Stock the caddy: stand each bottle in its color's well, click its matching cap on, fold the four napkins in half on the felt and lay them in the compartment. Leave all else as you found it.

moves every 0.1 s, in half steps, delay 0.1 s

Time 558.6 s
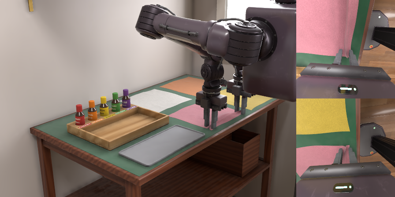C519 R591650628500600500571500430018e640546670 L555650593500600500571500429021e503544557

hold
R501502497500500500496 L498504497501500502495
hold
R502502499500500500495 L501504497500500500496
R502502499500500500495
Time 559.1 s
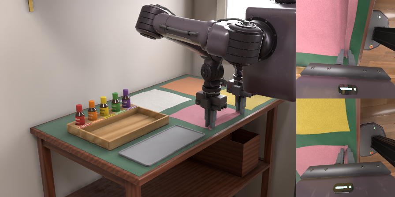C519 R591650628500600500571500430003e640546670 L555650593499600500571500430006e503544557

L499504498
hold
R501504497
hold
R501502497
hold
hold
hold
hold
hold
hold
R501504497
hold
hold
R501502497
hold
hold
hold
L499502498
hold
L499504498
hold
hold
R501504497
hold
hold
R501502497
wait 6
R501504497
hold
R501502497
hold
hold
hold
hold
hold
R501504497
hold
R501502497
hold
hold
hold
hold
L499504498502500499495
R501504497
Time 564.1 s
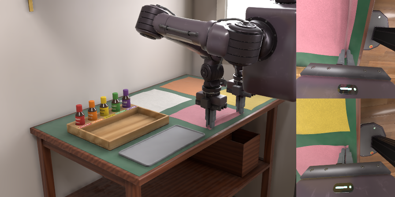C519 R591650628500600500571500430002e640546670 L555650593500600500571500430006e502544557

hold
R501502497
hold
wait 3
R502496499499500498500 L497496499498500501500
R500486500498500497500 L496488500497500499500
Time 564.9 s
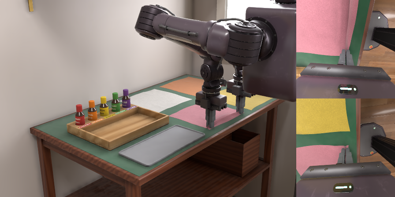C519 R591650628500600500571500430002e640546670 L555650593500600500571500430002e502544557

R497476502498500497500 L497478502498500497500
R493470504497500495500 L494472502498500497500
R490468506497500495500 L492470505495500496500
R488468510495500496500 L488470510495500496500
R484470512495500496500 L484472512495500496500
